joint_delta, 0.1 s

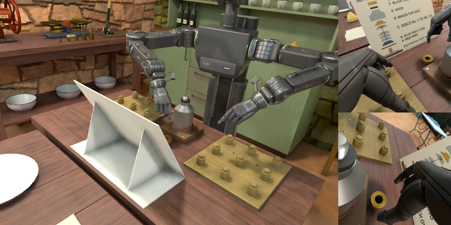R joints 86 35 -96 95 85 -43 15, 548 -27 872, -9 10 -99, 66 75 2, 41, tips 13 2 104, 13 76 106, 5 37 62, -8 34 55, -18 33 50. L joints 105 71 -117 109 117 -34 11, 497 215 920, -19 -50 -84, -94 35 0, 59, tips 13 9 104, 12 -88 104, 5 -37 62, -8 -34 55, -18 -33 50. Torso joints 647. Base. Camera 1342 441 1346, -78 -45 -45, -53 84 8

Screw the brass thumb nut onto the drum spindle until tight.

R451438519370588496250500t500500500m500500500r500500500l500500500 L500500500500501500499499t500500500i500500500m500500500r500500500l500500499
